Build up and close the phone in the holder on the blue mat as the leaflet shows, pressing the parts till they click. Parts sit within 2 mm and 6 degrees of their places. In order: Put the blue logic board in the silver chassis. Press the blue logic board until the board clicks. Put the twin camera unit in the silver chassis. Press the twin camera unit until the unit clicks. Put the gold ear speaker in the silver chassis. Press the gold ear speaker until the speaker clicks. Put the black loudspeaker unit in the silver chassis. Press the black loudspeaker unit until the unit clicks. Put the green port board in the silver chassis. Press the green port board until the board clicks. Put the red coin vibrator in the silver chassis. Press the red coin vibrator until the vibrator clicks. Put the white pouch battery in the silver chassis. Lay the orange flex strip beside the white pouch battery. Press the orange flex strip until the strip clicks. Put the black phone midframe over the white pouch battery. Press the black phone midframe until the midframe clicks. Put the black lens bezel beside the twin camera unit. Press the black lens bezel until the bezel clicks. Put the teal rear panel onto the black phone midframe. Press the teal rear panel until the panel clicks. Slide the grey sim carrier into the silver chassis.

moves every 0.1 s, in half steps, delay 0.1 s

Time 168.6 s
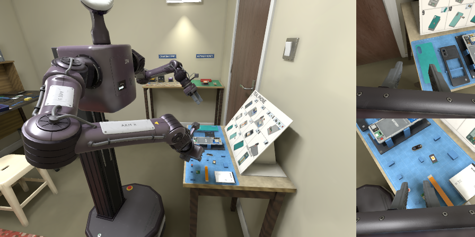C525 R519623404537578550580500440028e437549325 L536598516559577477463500407050e433565568

R490500490500534500500
R490500490500534500500
R490500490500536500500
R490502490500536500500
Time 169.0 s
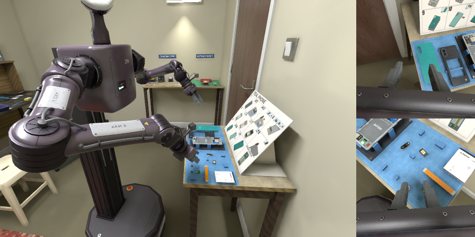C525 R517623401548579538562500421028e431550323 L536598516559577477463500407050e433565568

R492502489500534500500e498502500
R492504489500534500500e502504502
R492506489500536498500e503510504
R492508489500536500500
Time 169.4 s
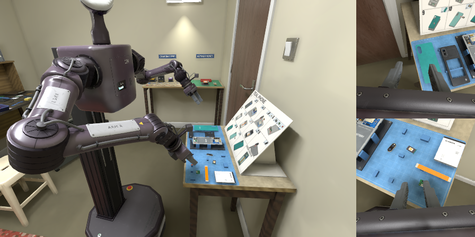C525 R515624399557579524538500408028e430551323 L536598516559577477463500407050e433565568

R494508491500534500500
R499508492500532500500
R501508496500528500500
R502506498498522500500
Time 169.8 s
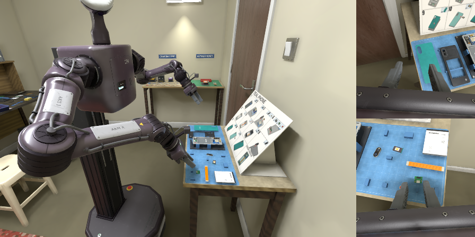C525 R515626398561579509513501401028e432554325 L536598516560577477463500407050e433565568

R502506498498518500500
R500504498500512500500
R498500498500506500500
R498498498
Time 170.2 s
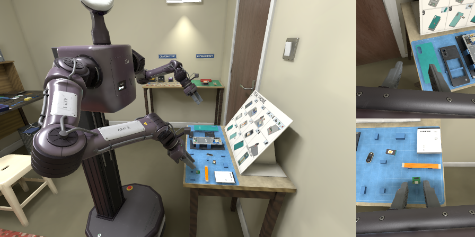C525 R516627397562579501502500400028e435557327 L536598516559577477463500407050e433565568

hold
hold
R512514498
R522530498500502498500
R524534499
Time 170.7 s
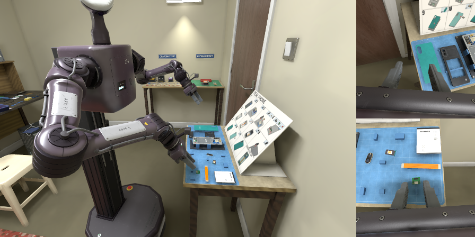C525 R517629397562579501501500400028e436558328 L536598516560577477463500407050e433565568

R522530500502502500500
R518522499
R510516500
R504508499
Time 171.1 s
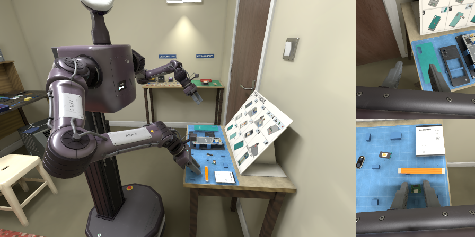C525 R522635397562579500500501400028e439561330 L536598516559577477463500407050e433565568

hold
R500500498500500500497
hold
hold
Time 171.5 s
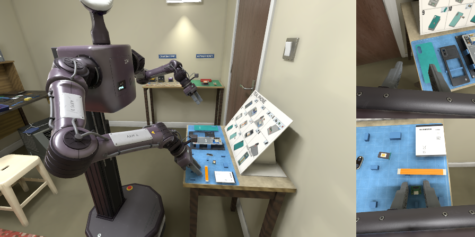C525 R523636397562579500500500400028e439561331 L536598516560577477463500407050e433565568

R500500498500500498496
hold
R500500500500500500497
hold
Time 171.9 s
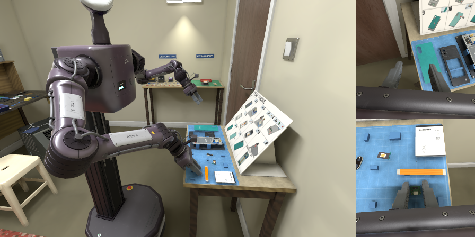C525 R523636397562578500500500400024e439561331 L536598516560577477463500407050e433565568

R500500500500500500497
hold
hold
hold
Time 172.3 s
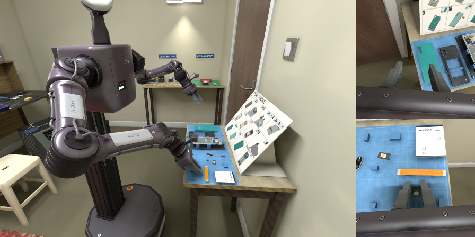C525 R523636397562578500500500400020e440561331 L536598516560577477463500407050e433565568

hold
R497490507
R497480519
R499470539500502500500
R501468559500504500500
R501472581500504500500
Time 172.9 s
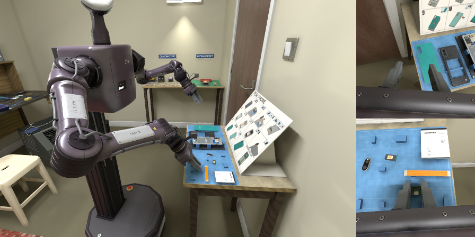C525 R523633402562579499499500400020e442562333 L536598516560577477463501407050e433565568

R501474593500504500500
R502476597500504500500
R501480602500504500500
R499484600500504500500
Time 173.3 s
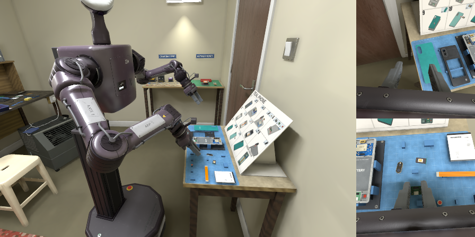C525 R524627421562579498496500400020e453573348 L536598516559577477463500407050e433565568

R500488594500504500500
R499492582500504500500
R499496567
R499502547500502498500
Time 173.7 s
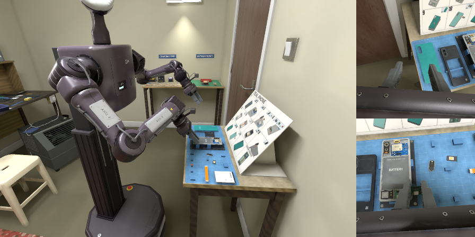C525 R524625442561579496493500400020e459583370 L536598516559577477463500407050e433565568

R499506529
R498504513
R498500502500500500500
R498498498
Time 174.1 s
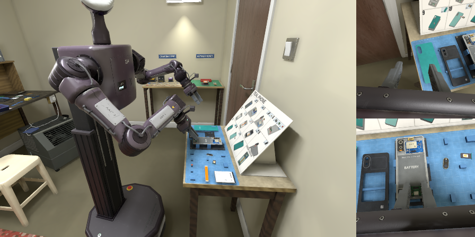C525 R525626450562578495492500400020e461583377 L536598516559577477463500407050e433565568

hold
hold
R498500498499500496500
R496502499499500492500
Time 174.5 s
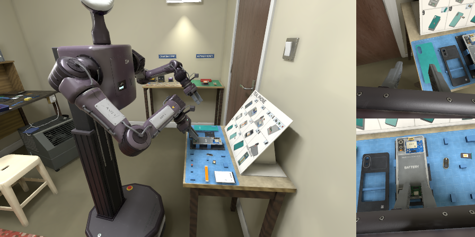C525 R525626450562578495492500400020e461583377 L536598516560577477463500407050e433565568

R496502499498500488500
R496502499500500488500
R498502498500500490500
R498504498499500492500
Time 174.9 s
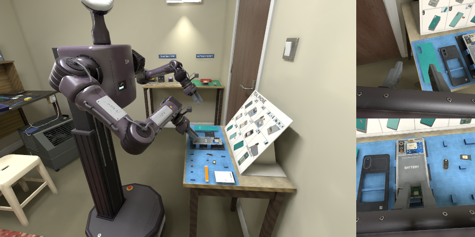C525 R524626450568573494492499400020e465578373 L536598516559577477463500407050e433565568

R498506498
R498506498500500498507
hold
hold
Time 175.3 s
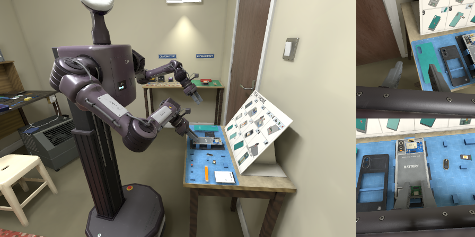C525 R524628450570571493492499400020e467575372 L536598516560577477463500407050e433565568

hold
hold
hold
R498494498
R498488498500500500474
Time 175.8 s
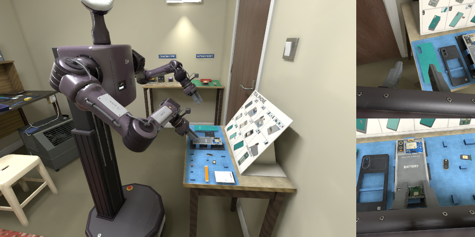C525 R524628450570571493492498400027e467575372 L536598516559577477463500407050e433565568

R498488500
hold
hold
hold
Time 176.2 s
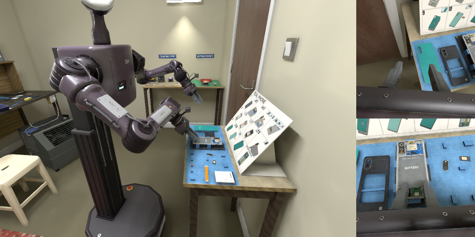C525 R524626450570571493492498400023e466576373 L536598516560577477463500407050e433565568

hold
hold
hold
R498500498
R496510499
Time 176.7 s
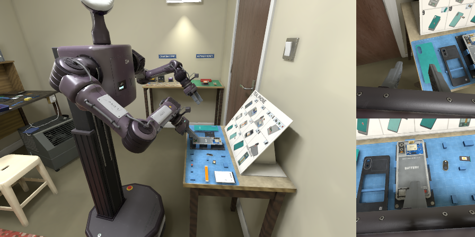C525 R524626450570571493492498400000e466576373 L536598516559577477463500407050e433565568

R494520499
R494518499
R494518499
R493520497
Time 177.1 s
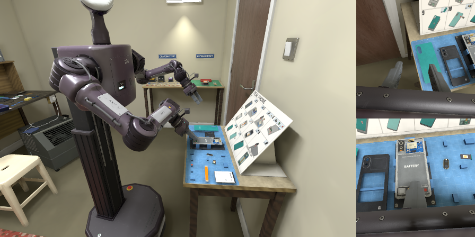C525 R524628450571570493491499400000e468574373 L535598516560577477463500407050e433565568

hold
hold
hold
R501502494
R505486493499498504500
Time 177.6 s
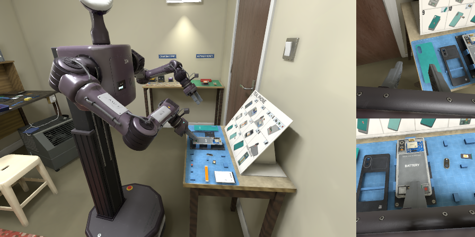C525 R524628451572569493491499400000e468573373 L536598516560577477463500407050e433565568

R501476485500496502500
R491474475500494502518
R480478457501492504500
R474482440499488506500
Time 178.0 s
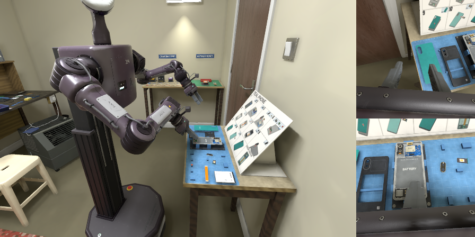C525 R524624447570571495494499400000e465575369 L536598516559577477463500407050e433565568

R472488426499484506500
R470492418501482506500
R467496415501482508500
R467500415500480508500
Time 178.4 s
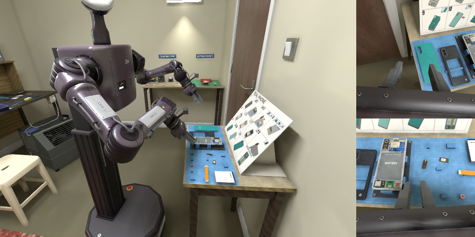C525 R518622432567574503506499400018e460568351 L536598516559577477463500407050e433565568

R470502418500482508500
R473504424499484506500
R477508435501486506500
R486510446501488504500
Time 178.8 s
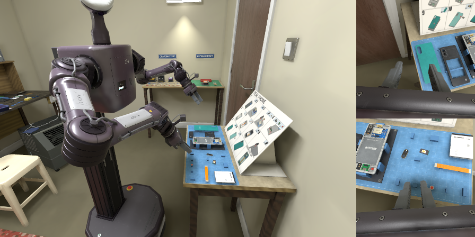C525 R511622414562578512520499402018e446554331 L536598516560577477463500407050e433565568

R493512463501490504500
R500514478500494502500
hold
hold
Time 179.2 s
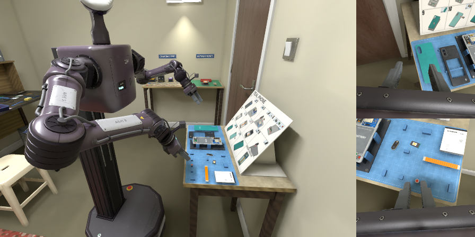C525 R510625406559579517527500404018e437550325 L536598516560577477463500407050e433565568

hold
hold
R498500498
R502508500500502500500
R513522504500506500500
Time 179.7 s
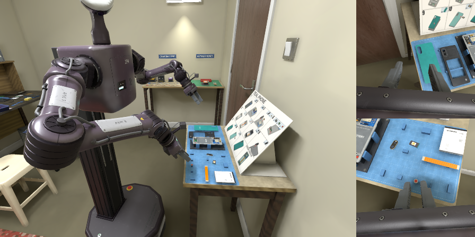C525 R510625406559579516527500404018e437550325 L536598516560577477463500407050e433565568

R520530506500508500500
R522532506498508500500
R519526504500506500500
R513520504
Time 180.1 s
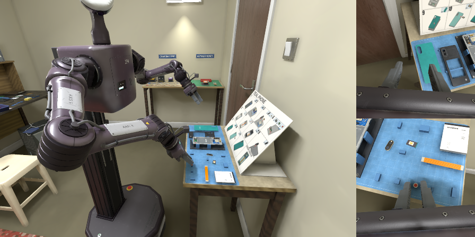C525 R514630406559580514522500403018e441554328 L536598516559577477463500407050e433565568

R506512501500500500500
hold
hold
R498498498500500500497
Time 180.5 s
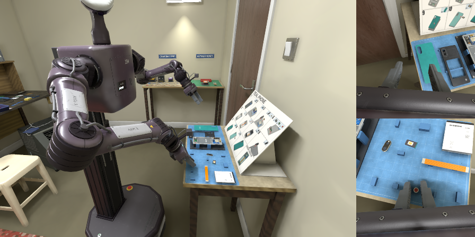C525 R516634407559580513521500402018e443555330 L536598516560577477463500407050e433565568

R498498498500500500496
hold
hold
R498498500500500500497
hold
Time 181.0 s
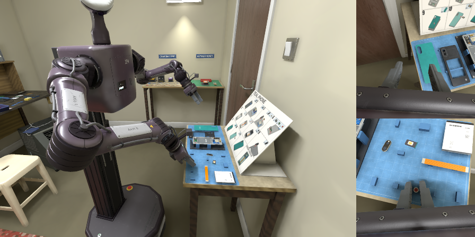C525 R516634407559580512521500402011e443555330 L536598516559577477463500407050e433565568

R500500498500500500497
hold
R498500498
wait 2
R498500498500500500496
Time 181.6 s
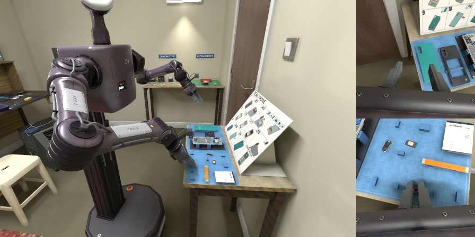C525 R516634407559580512521500402009e443555330 L536598516559577477463500407050e433565568

R498498500
R499488504
R501478514500500498508
R505472536500498498500
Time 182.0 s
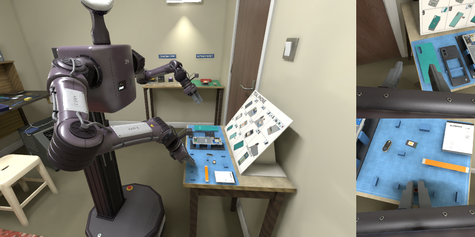C525 R517633408559580512521500402009e443555330 L536598516559577477463500407050e433565568

R509470557500496500500
R513470577
R515474589500496500500
R516482593500496500500
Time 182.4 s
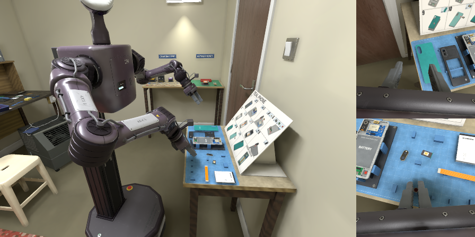C525 R519627420559580514523500403009e452558337 L536598516560577477463501407050e433565568

R513488591500496500500
R511492577500496500500
R510496561
R506504544500498500500
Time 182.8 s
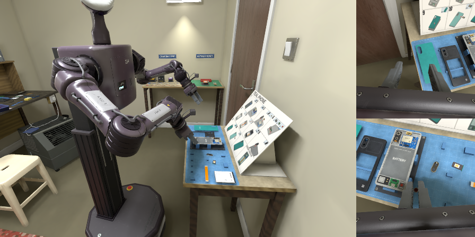C525 R522624439558580515526500403009e464563352 L536598516559577477463500407050e433565568

R503506528
R500504512
hold
hold
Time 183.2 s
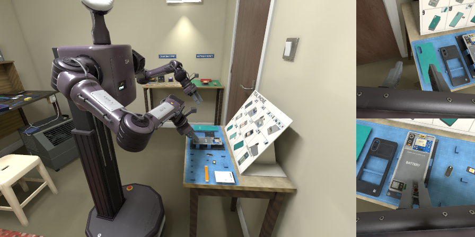C525 R524626446558580515527499404009e468564359 L536598516559577477463500407050e433565568

R496506499
R496512499502498500500
R498512498
R500508498500500500510
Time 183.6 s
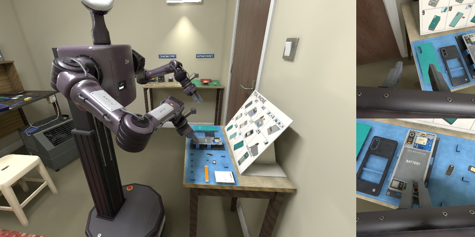C525 R524627446558580516527500404009e467565358 L536598516559577477463500407050e433565568

R498504498500500500507
hold
hold
hold
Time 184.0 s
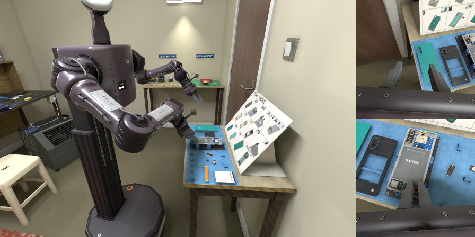C525 R524628446558580517527500404013e467564358 L536598516560577477463500407050e433565568

hold
hold
hold
R498494498
R500490498500500500484
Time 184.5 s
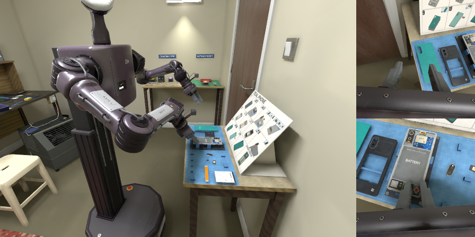C525 R524628446558580517527500404016e467564358 L536598516559577477463500407050e433565568

R500492498
hold
R498496498
R498498498
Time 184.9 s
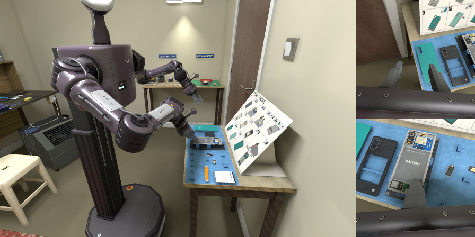C525 R524627446558580517527500404000e467564358 L536598516559577477463500407050e433565568

R496510499
R495518497
R495516497
R493518497
